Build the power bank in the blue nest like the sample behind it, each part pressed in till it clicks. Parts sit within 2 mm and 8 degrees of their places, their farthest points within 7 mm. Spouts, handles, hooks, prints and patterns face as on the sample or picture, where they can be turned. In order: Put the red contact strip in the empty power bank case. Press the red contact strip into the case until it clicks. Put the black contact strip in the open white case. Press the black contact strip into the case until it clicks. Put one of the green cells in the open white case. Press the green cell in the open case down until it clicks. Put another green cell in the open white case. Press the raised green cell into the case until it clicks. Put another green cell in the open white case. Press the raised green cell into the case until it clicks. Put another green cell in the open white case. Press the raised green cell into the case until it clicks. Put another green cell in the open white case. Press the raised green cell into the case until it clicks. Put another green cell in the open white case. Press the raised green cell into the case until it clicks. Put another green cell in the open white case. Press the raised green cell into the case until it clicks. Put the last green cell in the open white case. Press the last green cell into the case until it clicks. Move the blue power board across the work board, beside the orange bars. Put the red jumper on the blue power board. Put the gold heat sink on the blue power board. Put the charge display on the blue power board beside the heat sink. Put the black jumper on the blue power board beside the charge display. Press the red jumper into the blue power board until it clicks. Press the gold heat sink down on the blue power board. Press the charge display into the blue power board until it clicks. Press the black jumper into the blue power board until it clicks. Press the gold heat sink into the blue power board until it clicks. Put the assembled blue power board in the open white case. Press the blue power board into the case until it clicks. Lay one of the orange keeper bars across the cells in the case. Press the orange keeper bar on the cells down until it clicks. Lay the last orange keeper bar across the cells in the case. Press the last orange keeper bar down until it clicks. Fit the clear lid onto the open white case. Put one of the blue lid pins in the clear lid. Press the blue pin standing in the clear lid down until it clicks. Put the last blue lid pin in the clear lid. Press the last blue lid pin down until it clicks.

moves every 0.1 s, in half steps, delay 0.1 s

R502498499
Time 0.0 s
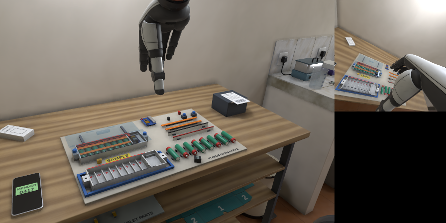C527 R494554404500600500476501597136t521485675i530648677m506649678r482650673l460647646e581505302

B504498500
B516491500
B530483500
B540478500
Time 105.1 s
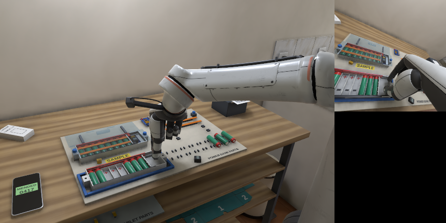C527 R497620420492600495489504599006t522547677i522587679m509562605r486557593l470556584e591532329

R518498508500510500500
R556498533499534498500
R586498550498554494500
R591498552498556494500
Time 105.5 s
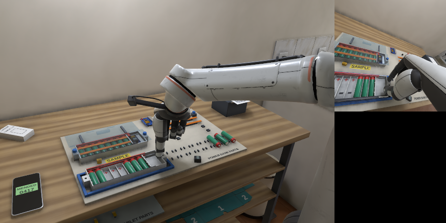C527 R503620423492600496500504600006t522547677i522587679m508561606r486557593l470555584e591532328

R585498546498552494500
R580498545500550494500
R580500545500550494500
R583500547498552494500
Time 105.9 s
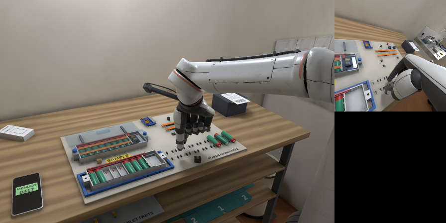C527 R521619433493600497540505592006t522547677i522587679m508561606r486557593l470555584e587532330

R580502545496552495500
R580502545498550494500
R577504542498546494500
R566508536499540496500
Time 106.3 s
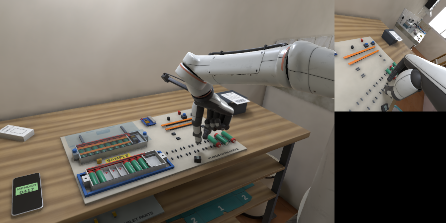C527 R541620445494600497575506566006t522547677i522587679m508561606r486557593l470555584e579531338

R551510528499532496500
R532512518499520496500
R515510507499510498500
R505506502
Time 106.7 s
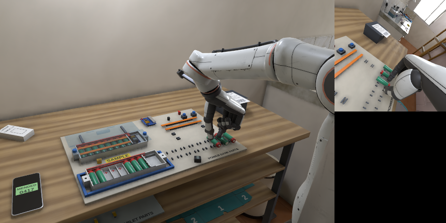C527 R550622450495600496586506550006t522547677i522587679m508562606r486557593l470555584e576531343

hold
hold
hold
R499502503
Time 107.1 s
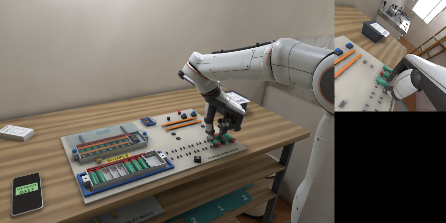C527 R551622450495600497587506549006t522547677i522587679m508562606r486557593l470555584e576531344

R496504508
R493506511502500499500
R493508511
R496516506
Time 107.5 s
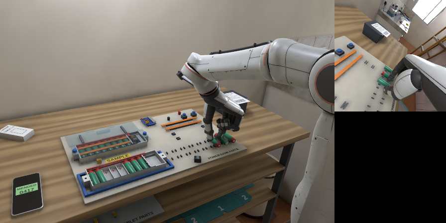C527 R549624452496600497587505549006t522547677i522587679m508562606r486557593l470555584e574531346

R501524502
R502520499
R502510499
hold
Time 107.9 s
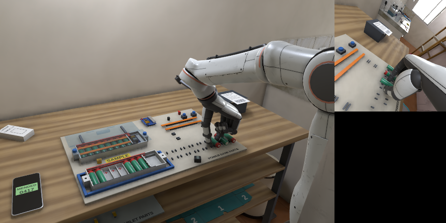C527 R549627453496600498587505549005t522547677i522585678m508561606r486557593l470555584e573531347

R501504497i499502500
Rt500504500i500501500
R502504499t500506500
Rt500506499
Rt500502499i499500500
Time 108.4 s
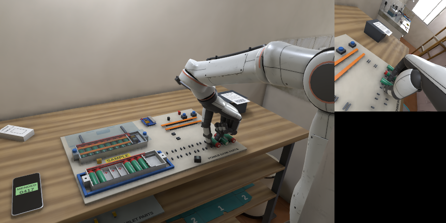C527 R549628453496600498587505549002t522549677i522585678m508562606r486557593l470555584e573531347

Rt500506498i500496499m500500498r499500499l501501499
Rt500509497i501492498m501499495r500500496l501501496
Rt501511497i502491498r500500496
R501504497m500500495r500500496l501501496
